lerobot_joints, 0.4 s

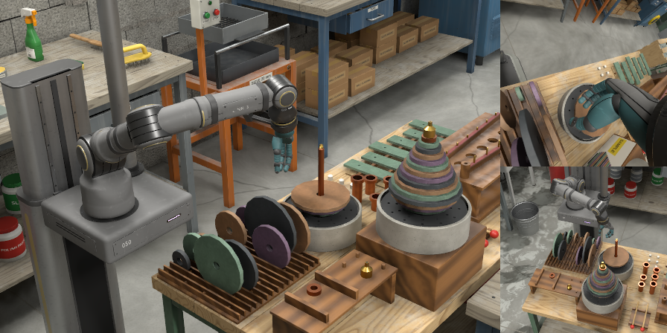R joints 13 57 87 82 -46 82 -46, 397 284 203, 15 -35 -92, -38 84 -38, 30, tips 13 18 105, 18 61 105, 3 61 105. Torso joints 579. Base. Camera 1501 -949 1089, -62 63 -47, 73 68 -4
{"j1.pos": 12.6, "j2.pos": 57.2, "j3.pos": 86.7, "j4.pos": 82.0, "j5.pos": -46.5, "j6.pos": 81.5, "j7.pos": -45.6, "grip.pos": 38, "thumb_x.pos": 12.5, "thumb_y.pos": 18.0, "thumb_z.pos": 104.8, "index_x.pos": 17.6, "index_y.pos": 61.1, "index_z.pos": 105.0, "middle_x.pos": 3.1, "middle_y.pos": 60.9, "middle_z.pos": 105.1, "t1.pos": 579.1, "forward.pos": 0.0, "left.pos": 0.0, "turn_left.pos": 0.0}

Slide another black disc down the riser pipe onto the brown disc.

{"j1.pos": 40.6, "j2.pos": 61.5, "j3.pos": 96.8, "j4.pos": 93.8, "j5.pos": -39.3, "j6.pos": 68.3, "j7.pos": -41.5, "grip.pos": 38, "thumb_x.pos": 12.6, "thumb_y.pos": 18.0, "thumb_z.pos": 104.8, "index_x.pos": 17.4, "index_y.pos": 61.3, "index_z.pos": 105.1, "middle_x.pos": 3.0, "middle_y.pos": 60.8, "middle_z.pos": 104.5, "t1.pos": 578.8, "forward.pos": 0.1, "left.pos": -0.1, "turn_left.pos": 0.0}
